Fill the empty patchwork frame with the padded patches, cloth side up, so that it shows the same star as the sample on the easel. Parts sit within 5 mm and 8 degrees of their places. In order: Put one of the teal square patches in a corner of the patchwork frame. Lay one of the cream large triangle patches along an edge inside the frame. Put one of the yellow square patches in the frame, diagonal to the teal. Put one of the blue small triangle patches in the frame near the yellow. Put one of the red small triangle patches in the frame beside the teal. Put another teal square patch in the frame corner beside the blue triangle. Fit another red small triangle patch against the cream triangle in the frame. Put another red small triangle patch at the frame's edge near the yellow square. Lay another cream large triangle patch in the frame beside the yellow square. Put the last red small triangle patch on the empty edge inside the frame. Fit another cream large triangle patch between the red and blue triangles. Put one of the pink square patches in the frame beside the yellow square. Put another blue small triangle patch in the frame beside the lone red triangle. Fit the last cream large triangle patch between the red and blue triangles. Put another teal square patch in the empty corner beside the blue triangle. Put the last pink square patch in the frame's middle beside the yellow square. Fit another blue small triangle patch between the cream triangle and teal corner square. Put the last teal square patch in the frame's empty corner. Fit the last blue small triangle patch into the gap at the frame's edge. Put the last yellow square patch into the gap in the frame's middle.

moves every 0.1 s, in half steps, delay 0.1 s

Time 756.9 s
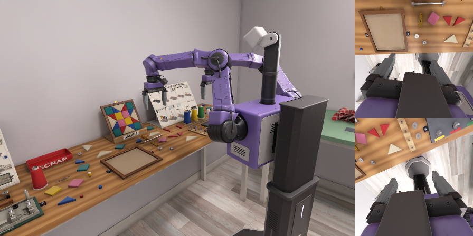C519 R545579561500600500585500552094e628536566 L468578521500600500585500552094e544522486

hold
R500496500 L500496500
R500488500e500488500 L500488500e500488500
R500474500e500474500 L500474500e500474500
R500458500e500458500 L500458500e500458500
R501444498e501448498 L501444498e500448500
R501432498e500440496 L501432498e499442497
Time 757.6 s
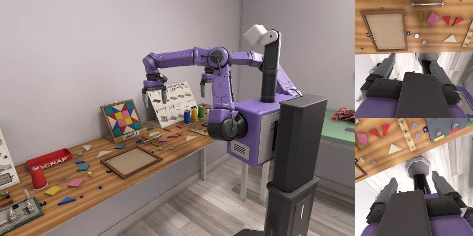C519 R545576561500600500585500552094e628533566 L468575521500600500585500552094e544519486

R500432500e499438497 L500432500e499440497
R500432500e499438497 L500434500e499440497
R500440500e500442500 L500442500e500440500
R500442500e500442500 L500442500e500442500
R500444500e500442500 L500442500e500442500
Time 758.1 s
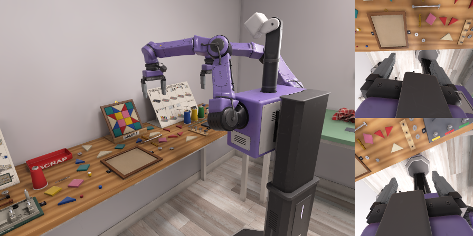C519 R545563561500600500585500552094e628521566 L468563521500600500585500552094e544507485

R500442500e500442500 L500442500e500442500
R500442500e500442500 L500442500e500442500
R500442500e500442500 L500442500e500442500
R500444500e502442501 L500444500e500442500
R500444500e502442501 L500444500e500442500
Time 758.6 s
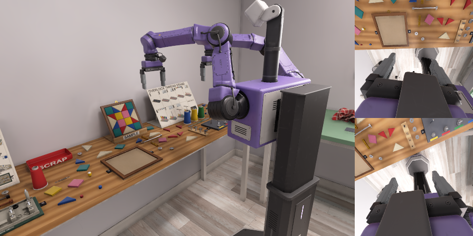C519 R545552561500600500585500552094e628510566 L468551521500600500585500552094e544496485

R502442501e500442500 L500442500e500442500
R502442501e500442500 L500442500e500442500
R500444500e502442501 L500444500e500442500
R500450500e500444504 L500450500e501442503
R501462498e502452505 L502462501e503450504
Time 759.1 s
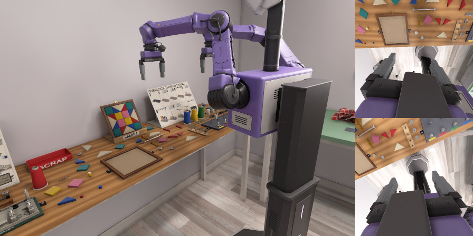C519 R545540561500600500585500552094e628498566 L468540521500600500585500552094e544485485

R500476500 L502476501e503466504
hold
L500494500
R500498500
hold
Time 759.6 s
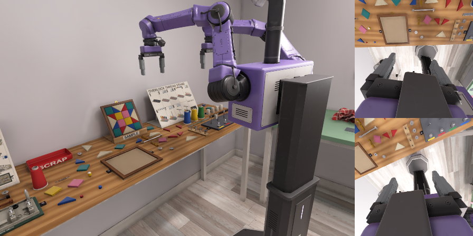C519 R545536561500600500585500552094e628492566 L468535521500600500585500552094e544478486

hold
B502500502
B510500508
B522500519
L495502504 B535501532
L489506508 B547502542
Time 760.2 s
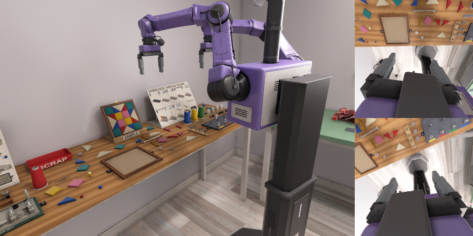C519 R543535561499600501584500554094e624492570 L466534520500600501584500554094e542478488

R487504507 B556503549
B563503553
L496502498 B566503556
B566503556
B563503555
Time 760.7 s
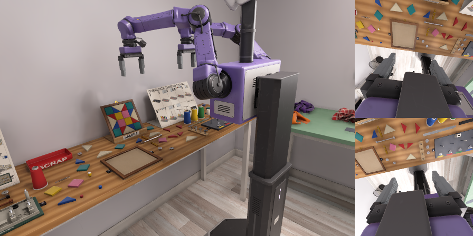C519 R509536573500600500573500568094e589492596 L441535519500600500573500568094e523478500

B557503550
B549502543
B538502533
B526501522
R511496497 L510494498 B512501510
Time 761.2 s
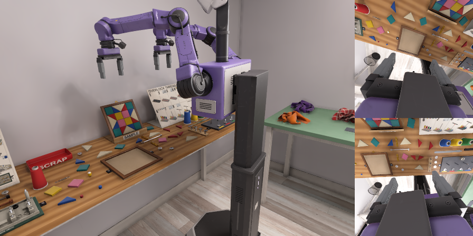C519 R478536578500600500561500579094e552492614 L420536514500600500561500579094e503478508

hold
R512496499
hold
hold
hold
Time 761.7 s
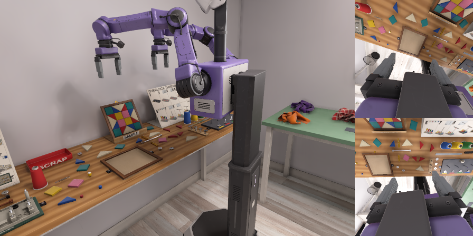C519 R475535578500600500559500581094e548492615 L418535513500600500559500581094e501478509

hold
hold
hold
hold
hold
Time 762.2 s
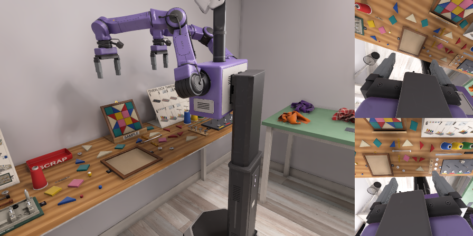C519 R473535579500600500559500581094e548492615 L417535513500600500559500581094e501478509

hold
R512512520 B500500500
R528524542500502500469
R549542571500508500500
R562552593500514500500
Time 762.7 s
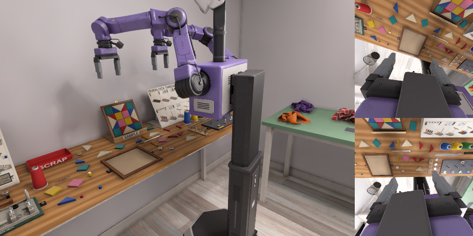C519 R475537580500600500559500581086e550493618 L417535512500600500559500581094e501478509

R571562607500520500500
R572566612500524500500
R574568613499528497500
R575566611501530498500
R577566612501530498500
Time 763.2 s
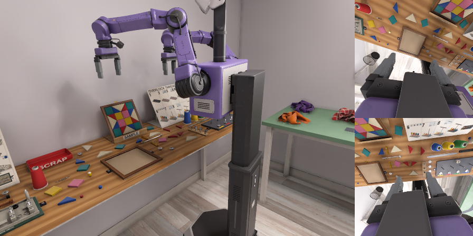C519 R487548600499600500569501572063e565499633 L417535513500600500559500581094e501478509

R577566612501532498500
R576568614500534500500
R576568614501536498500
R574568613501536498500
R574566613501536498500
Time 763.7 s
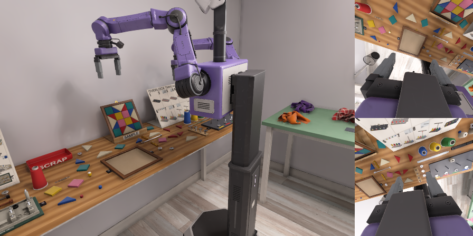C519 R502561622499600500583501555063e584508643 L417535513500600500559500581094e501478509

R574566613501538498500
R576566614501538498500
R575566616501538498500
R575566616501538498500
R575568616501540498500
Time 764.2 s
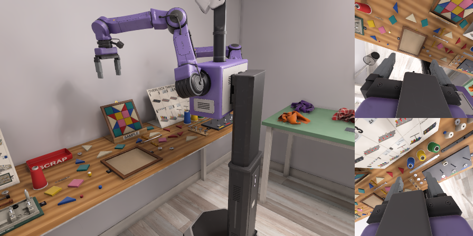C519 R517574644500600499594500533063e601521646 L417535513500600500559500581094e501478509

R575568616501540498500
R575568616503538499500
R577566617503538499500
R577566617503538499500
R577566617503538499500
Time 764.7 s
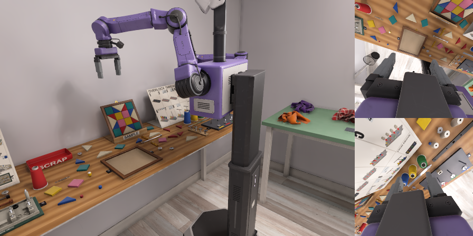C519 R531588666500600499600500508063e612533645 L417535513500600500559500581094e501478509

R576566618501536498500
R576566618501534498500
R576566618501532498500
R576566618503530499500
R576566618503530499500
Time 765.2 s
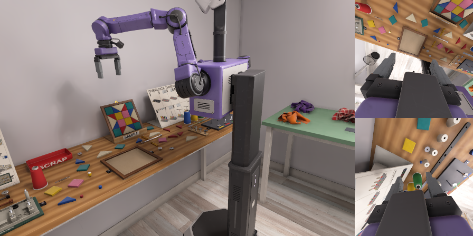C519 R546601689500600499599500484063e616539644 L417535513500600500559500581094e501478509

R576566618503528499500
R575570616503524499500
R567574609503520499500
R553580589
R537582564
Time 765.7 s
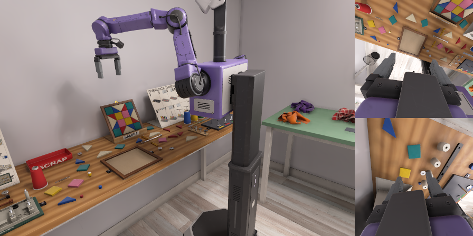C519 R560615710500600498594499467063e610538647 L417535513500600500559500581094e501478509

R522572541
R510556523
R504536513504500502500
hold
R501508503
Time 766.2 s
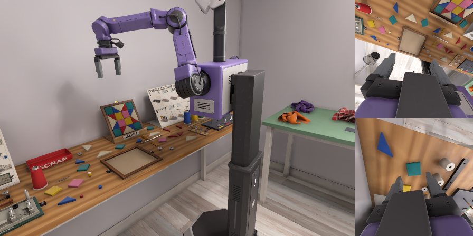C519 R566629719501600499593499464063e601541650 L417535513500600500559500581094e501478509

hold
hold
hold
R499530497500506500500
R498560495500512500500
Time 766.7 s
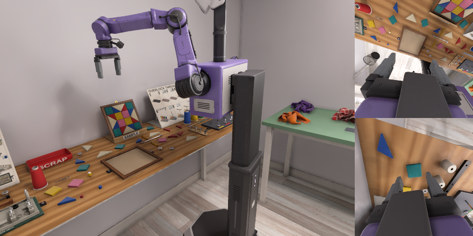C519 R566630719500600500593500464063e601541650 L417535513500600500559500581094e501478509

R499576493500512500500
R499572497
R498552499500504500500
R500534500
hold
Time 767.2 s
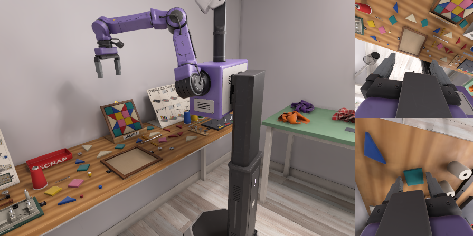C519 R565642718500600500591500459063e596546651 L417535513500600500559500581094e501478509

hold
hold
R498500499500500500481
hold
hold
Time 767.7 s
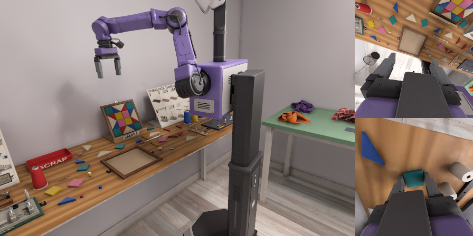C519 R566643718500600500591500459048e595547651 L417535513500600500559500581094e501478509

R500500500500500500492
hold
hold
R500486500
R501470498
R498444495
